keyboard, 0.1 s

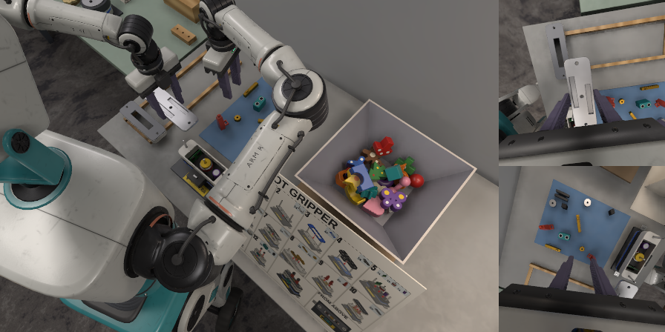R -98 732 588, 0 100 0, -46 0 -89, 42. L -273 749 543, 0 100 0, 68 0 74, 58. Base. Camera 900, -6 90 42, 100 7 0

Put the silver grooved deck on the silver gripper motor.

L> d11 r6 s18 x10
